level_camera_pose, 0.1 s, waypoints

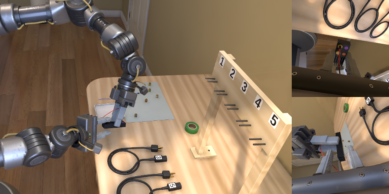R -56 680 729, 60 31 74, 4 91 -41, 38. L -28 679 756, -20 84 -50, 41 -39 -83, 27. Camera 851, 7 59 80, 99 -12 0
R486670432560531574504591459038 L493670439480584450541461417027

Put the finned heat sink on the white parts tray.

R481667426560530574504591460038 L492671443479584450541461418000
